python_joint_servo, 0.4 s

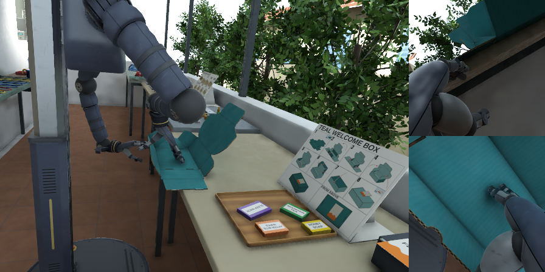R joints 41 30 -100 118 23 -83 90, 258 -49 830, -40 -5 -92, 91 12 -40, 96, tips 17 -31 114, 26 141 100, 9 159 95, -17 145 97, -40 123 85. L joints -18 28 -37 46 11 75 11, 245 228 711, 66 -48 -58, -53 26 -81, 69, tips 17 -36 123, 15 -122 115, 1 -117 125, -14 -123 115, -32 -112 97. Torso joints 826. Base. Camera 35 -1048 1234, 37 89 -28, 93 -35 11
right.servo_j([0.716, 0.523, -1.738, 2.063, 0.396, -1.445, 1.565])
right.gripper.move(0.096)
right.move_thumb(0.017, -0.031, 0.114)
right.move_index(0.026, 0.141, 0.100)
right.move_middle(0.009, 0.159, 0.095)
right.move_ring(-0.017, 0.145, 0.097)
right.move_little(-0.040, 0.123, 0.085)
left.servo_j([-0.317, 0.483, -0.639, 0.809, 0.200, 1.306, 0.200])
left.gripper.move(0.069)
left.move_thumb(0.017, -0.036, 0.123)
left.move_index(0.015, -0.122, 0.115)
left.move_middle(0.001, -0.117, 0.125)
left.move_ring(-0.014, -0.123, 0.115)
left.move_little(-0.032, -0.112, 0.097)
torso.move(0.826)
base.move(0.000, 0.000, 0.000)

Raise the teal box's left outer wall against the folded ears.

right.servo_j([0.725, 0.520, -1.724, 2.026, 0.472, -1.422, 1.529])
right.move_thumb(0.018, -0.031, 0.114)
right.move_index(0.027, 0.144, 0.096)
right.move_middle(0.008, 0.156, 0.099)
right.move_ring(-0.018, 0.145, 0.098)
left.servo_j([-0.362, 0.578, -0.620, 1.035, 0.219, 1.150, 0.228])
left.move_index(0.016, -0.122, 0.115)
left.move_middle(0.001, -0.118, 0.125)
